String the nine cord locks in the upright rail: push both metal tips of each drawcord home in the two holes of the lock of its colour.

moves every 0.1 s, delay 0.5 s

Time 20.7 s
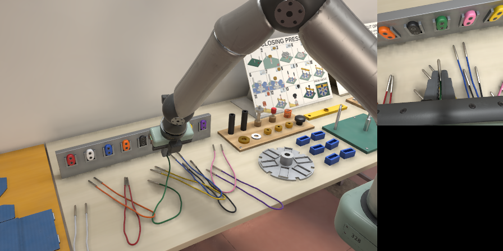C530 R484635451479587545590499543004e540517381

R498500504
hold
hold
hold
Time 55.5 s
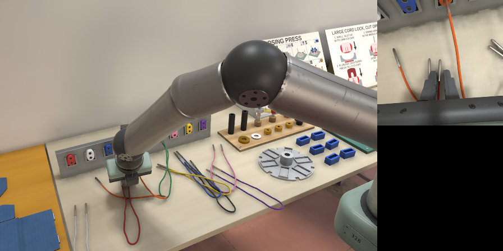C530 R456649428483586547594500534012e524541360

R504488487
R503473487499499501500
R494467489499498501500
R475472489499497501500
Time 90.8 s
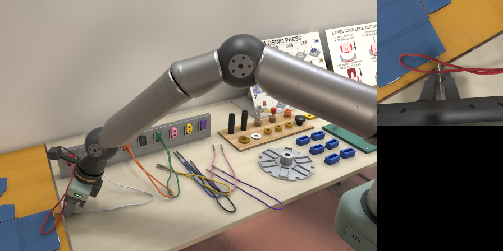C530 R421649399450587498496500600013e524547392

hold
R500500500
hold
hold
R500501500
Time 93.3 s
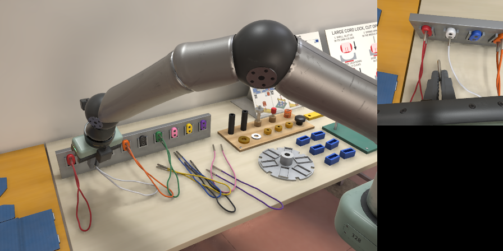C530 R435629425473587542585500553004e524541363

R498501504
hold
hold
R498500504
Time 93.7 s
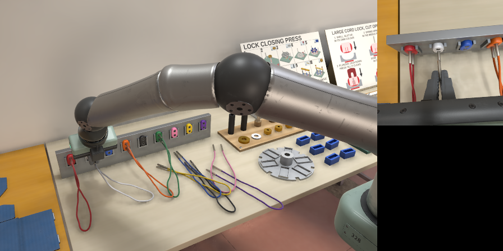C530 R432632432477587544589500546004e520549368

R495499508
R495500509
R496500508
R496499508
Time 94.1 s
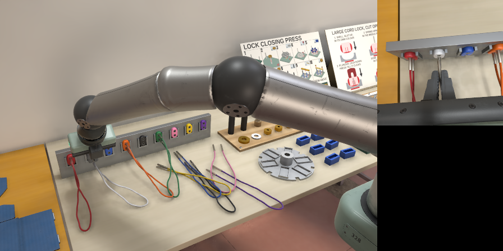C530 R431632434477587544589500546004e520550369

R495499509
R496499508
R495500508
R496500507
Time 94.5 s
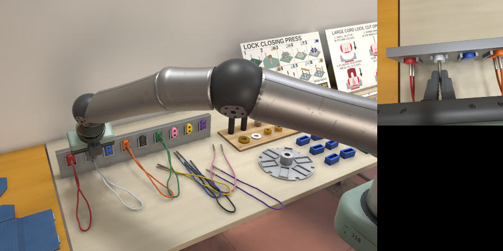C530 R429632437478587544589500546004e519552372

hold
hold
R499499502
R500499500
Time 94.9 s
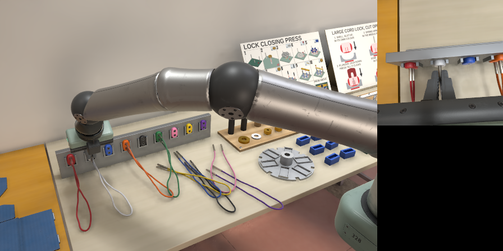C530 R428632439478587544589500546004e519555375

hold
R500499500
hold
hold
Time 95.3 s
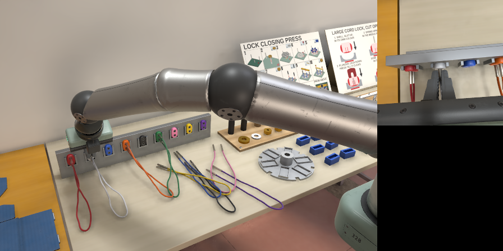C530 R428632439478587544589500546004e519555375

R500499500500500500510
R500499500500500500508
hold
hold
R502497500
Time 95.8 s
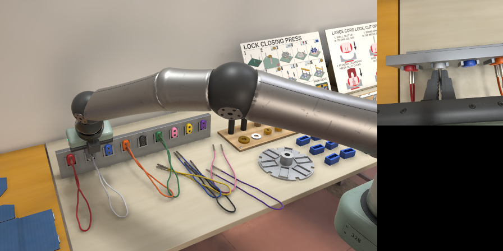C530 R428632439477587544589500546010e519554375

R506491500
R516486502500502500500
R530485507500504500500
R542488511500506500500
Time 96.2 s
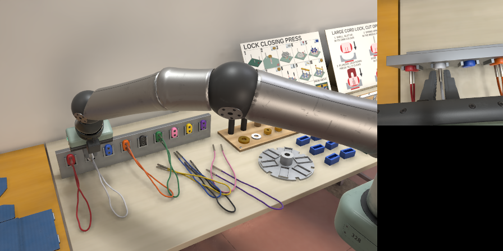C530 R428632439477587544589500546012e519554375

R549491513500506500500
R551495513500506500500
R551497515500507499500
R551499515500507499500
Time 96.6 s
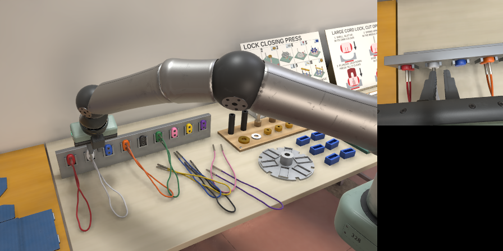C530 R435627441478587545590500544012e522545372

R551500515500507499500
R552500515500507500500
R552501515500507500500
R552502515500507499500
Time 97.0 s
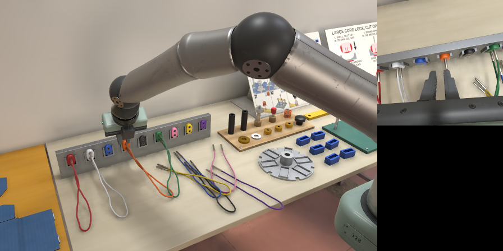C530 R460624447483587547594500533012e529530368

R551503515500507499500
R551503515500507500500
R551504514500507500500
R551506514500507499500
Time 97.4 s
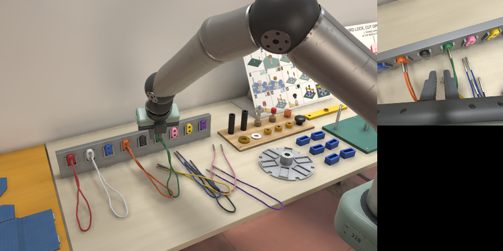C530 R480624453487587548597501525012e536521368

R551507515500507499500
R546506513500505500500
R537506511500504500500
R526505507
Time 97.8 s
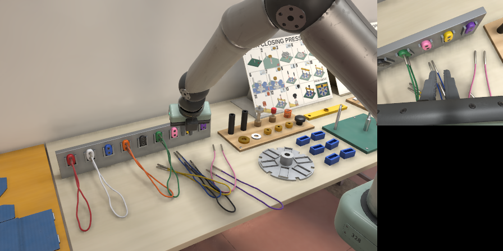C530 R503626459492587549599501515012e541514372

R516503504
R508502502
R502501501
hold
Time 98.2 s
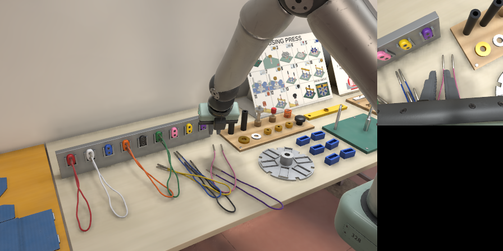C530 R524629465497587550600500506012e546511378

hold
hold
R490504505500500500506
R482510508
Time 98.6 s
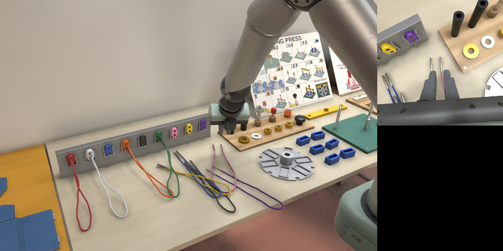C530 R527629466497587550600500506012e547510381

R484526507
R492539503
R497536501
R501524500
R506511503
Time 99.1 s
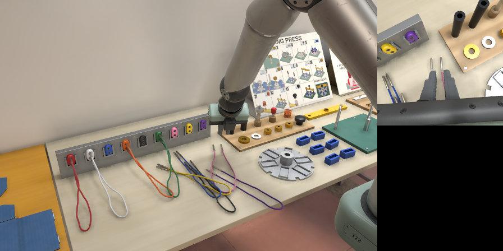C530 R525631468497587550600500506018e544513382

R511504506
R513501508
R512501507
R508504504
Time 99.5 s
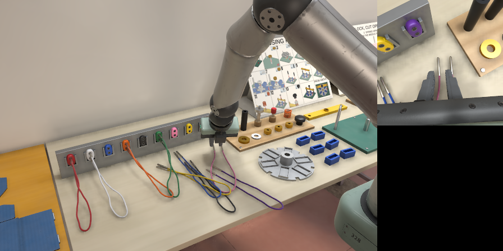C530 R521645469497587550600500506018e537522387

R503505501
R500505500
R499504500
R500502500
